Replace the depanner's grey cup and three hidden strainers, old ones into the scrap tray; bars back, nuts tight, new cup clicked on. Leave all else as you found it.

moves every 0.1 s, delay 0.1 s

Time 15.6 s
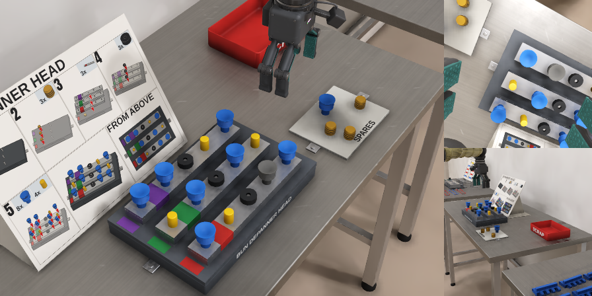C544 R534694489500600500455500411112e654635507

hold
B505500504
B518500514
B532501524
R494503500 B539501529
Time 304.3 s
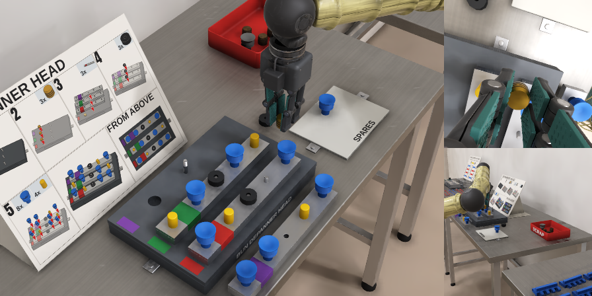C544 R525723489501600500581499442020e632685547

R447499471e446484483
R446499471e446486481
R447499471e447487478
R448499471e449489476
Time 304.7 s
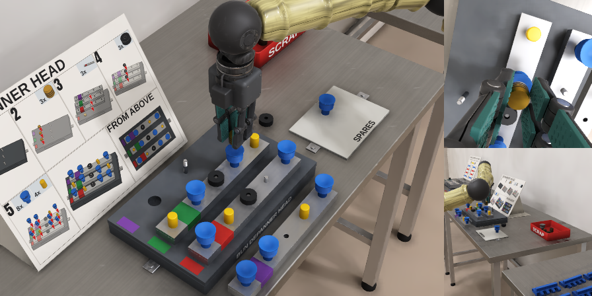C544 R503722476501600500581499442020e609678538

R447499471e450491474
R446499472e451492472
R449504473e454496472
R453511474e457501473
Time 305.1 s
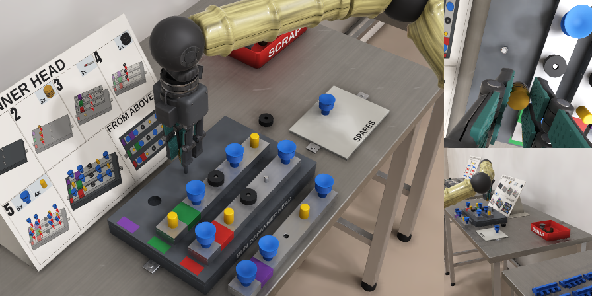C544 R483722466501600500581499442020e587675526

R464523481e467507481
R482537491e484514496
R496538499e496515505
R501528502e500512506
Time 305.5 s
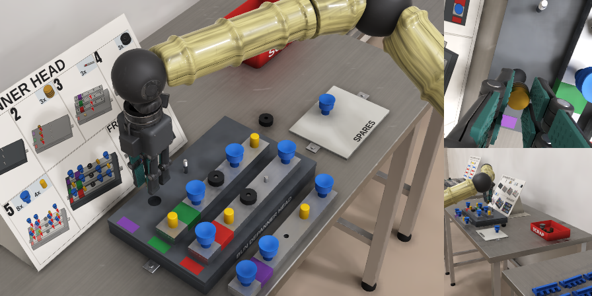C544 R473735460500600500581500442020e577680521

R500515501
hold
hold
hold
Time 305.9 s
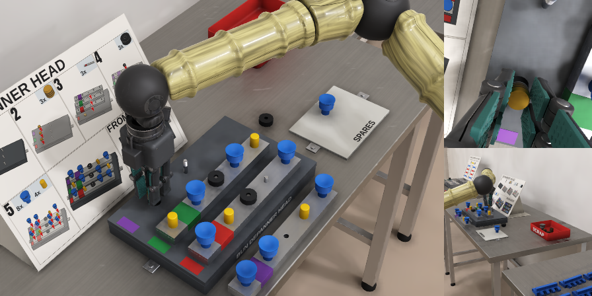C544 R473739461500600500581500442020e577681522

hold
R500504500
R501508500
R501508500
R500505500
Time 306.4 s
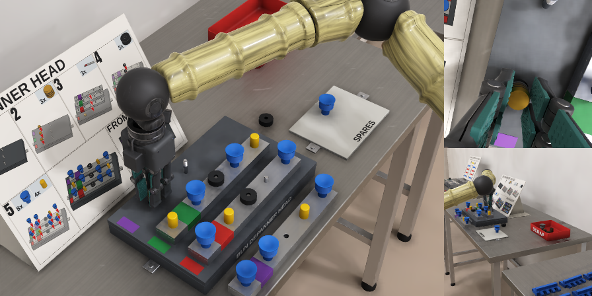C544 R474742461500600500581500442020e577682522

R500505500
R500507499
R500505500
hold
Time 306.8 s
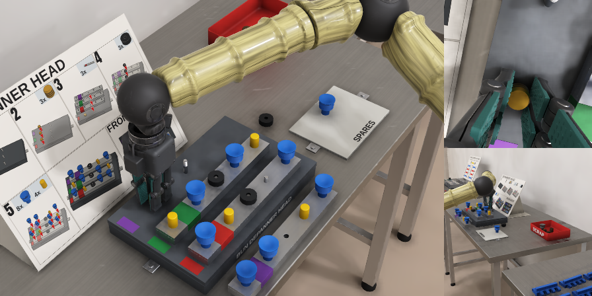C544 R474744461500600500581500442020e577683523

hold
R500500499
R500500499500500500514
hold
hold
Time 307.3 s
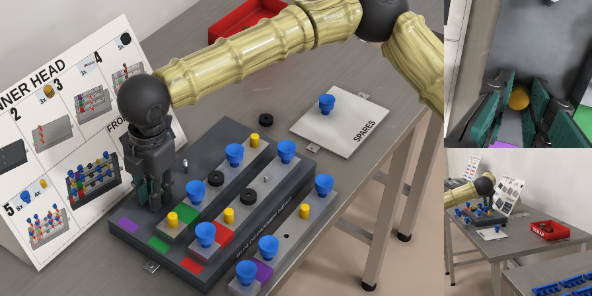C544 R474744461500600500581500442029e577683523

hold
R500497500
R500486500e501497499
R501473499500500500521e502492498
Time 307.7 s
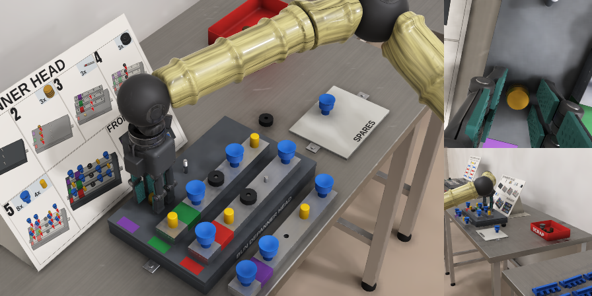C544 R474743461500600500581500442035e577682523

R506459498e506484497
R514453496e512479498
R533466490e522484507
R550485486e530492516
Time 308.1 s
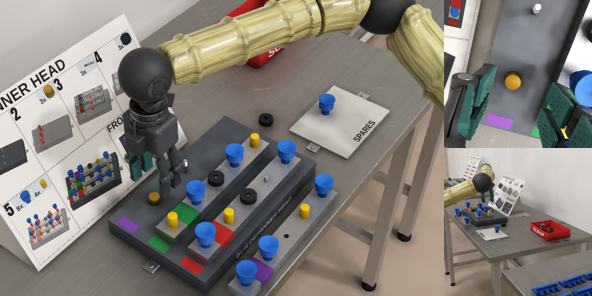C544 R478726460500600500581500442056e583675523

R559497485e534495519
R560500484e535496518
R560500483e534497516
R560501483e532499515
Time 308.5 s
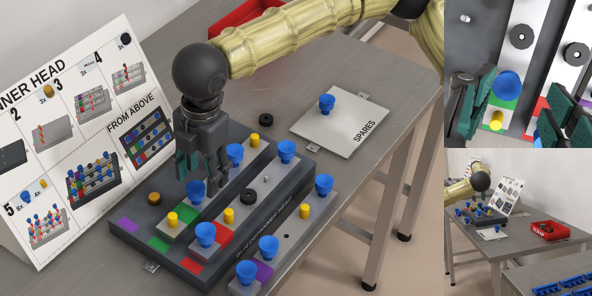C544 R506724452499600501581501442056e598673531

R560501484e531499514
R559503484e530500512
R550516486e523505511
R536529490e514511510
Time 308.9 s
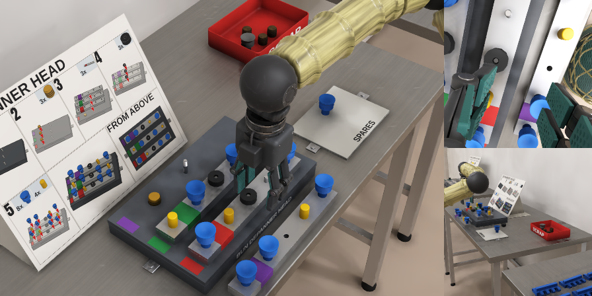C544 R528725446499600500581501442056e611673536

R518532495e505512508
R507527498e499511505
R501515499
hold
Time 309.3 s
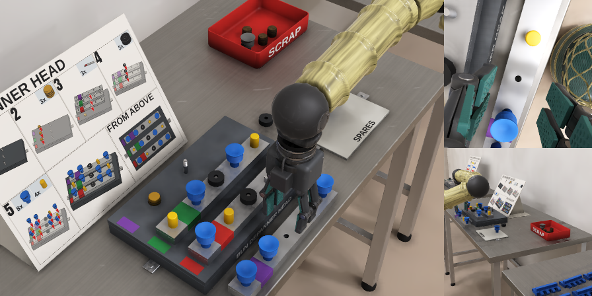C544 R535738445500600500581500442056e611678539

hold
hold
R500512499
R500524500
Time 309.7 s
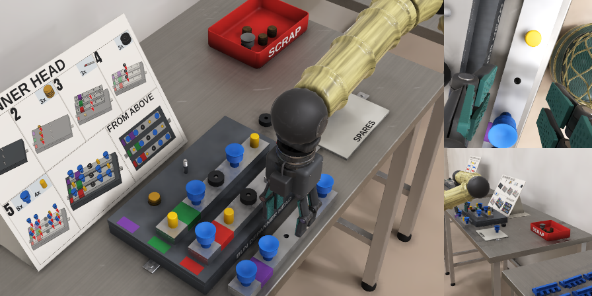C544 R536740445500600500581500442056e611678539

R499530500
R499529500e494514504
R500523499
R500516500
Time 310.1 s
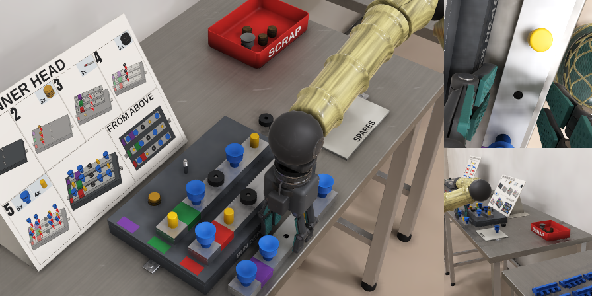C544 R535752445501600500581499442056e609683540

R501507500
hold
hold
R499500499
R499500499500500500476
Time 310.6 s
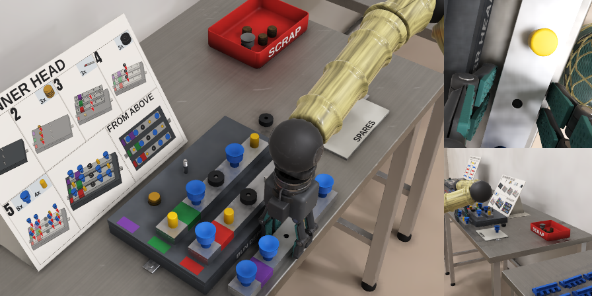C544 R536754445500600500581500442056e609684540

hold
hold
hold
R500497500
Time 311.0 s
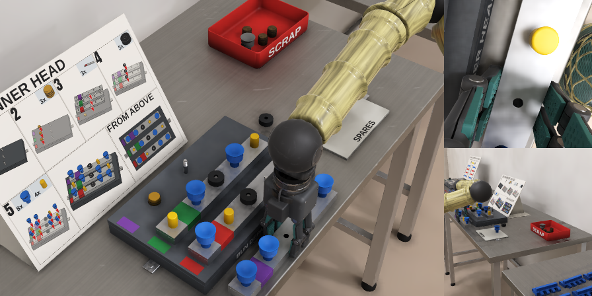C544 R535754445500600500581500442044e608684540

R500486500
R500471500e506490498
R501454499e508484496
R500445500e508480494
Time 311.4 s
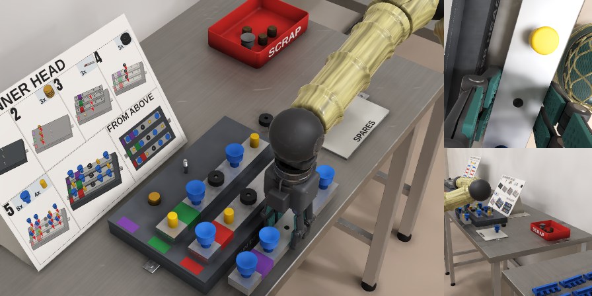C544 R535740445500600500581500442044e611680539

R493444504e506480494
R485453510e502485494
R471472520e496495496
R459490529e490503498
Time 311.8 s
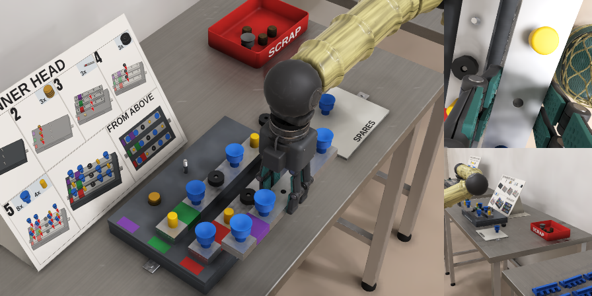C544 R529724450500600500581500442044e612674537

R453499534e487506498
R453500535e485506497
R454499533e483506496
R453498533e482504495
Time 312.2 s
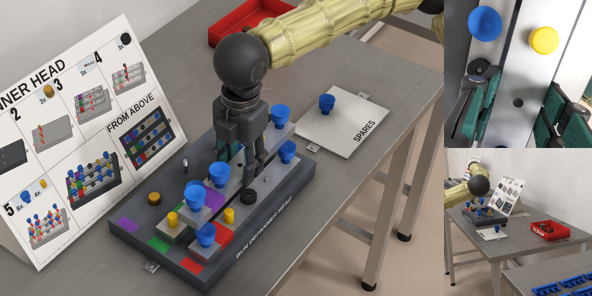C544 R508724464501600499581499442044e605677536

R452499534e480504493
R455501533e480504493
R466511525
R478520515
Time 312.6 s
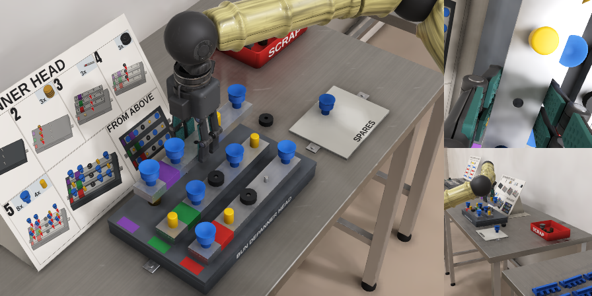C544 R490726478501600499581499442044e597679533

R489521507
R497516502
R501508499
hold
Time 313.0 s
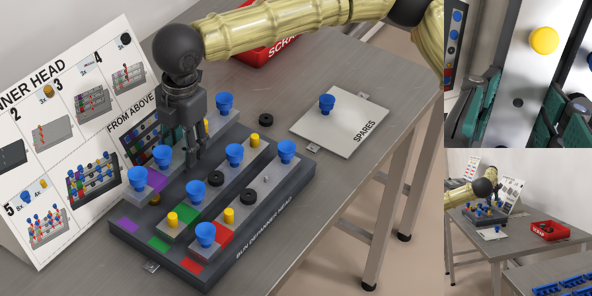C544 R487733480500600500581500442044e595681533

hold
hold
R500501500
R500505499e499506502
R500507499
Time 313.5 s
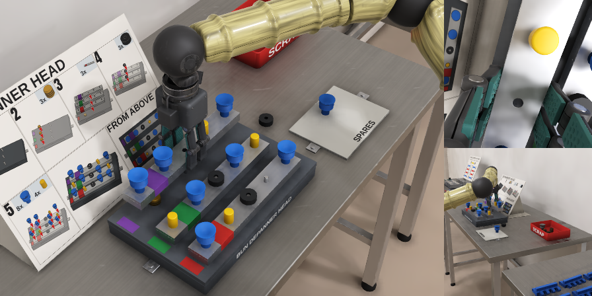C544 R487734480500600500581500442044e595682534

R500507499
R500508499
R501509499
hold
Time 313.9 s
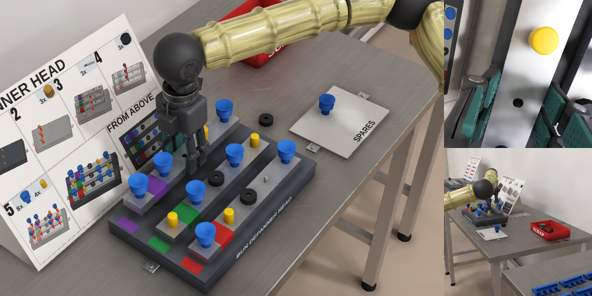C544 R487738479500600500581500442044e595684534

R500500500
hold
hold
R500502499
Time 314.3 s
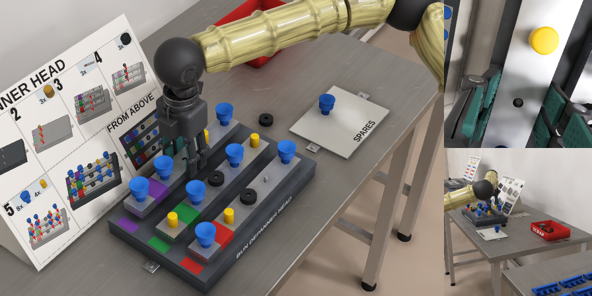C544 R487740480500600500581500442044e595684534

R500507499
R500509499
R501507500
R501503500
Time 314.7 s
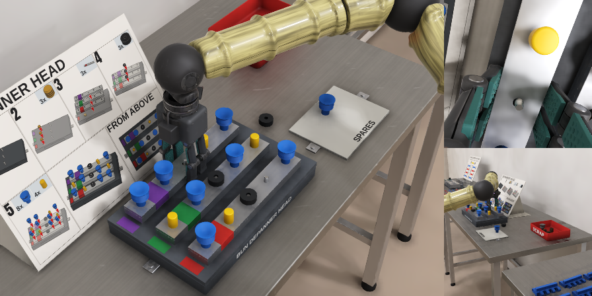C544 R487744480500600500581500442044e595685535

R500500499
hold
hold
R500500500500500500510
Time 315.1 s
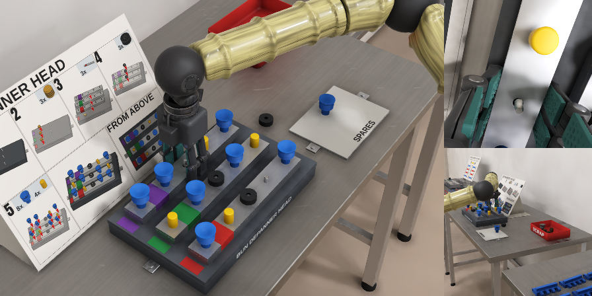C544 R487744479500600500581500442044e595685535

hold
hold
hold
R501498499
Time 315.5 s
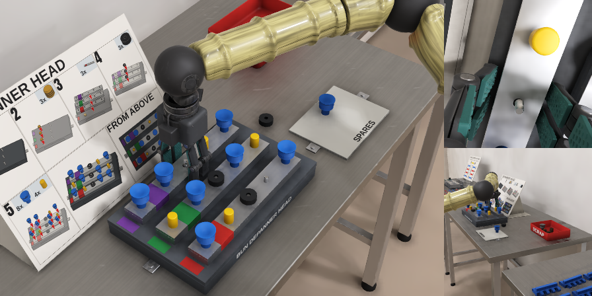C544 R487744480500600500581500442054e595685535

R501486499e501497499
R501471500500500500492e502493498
R505457505500496500500e507487498
R511453512500490500500e514486501
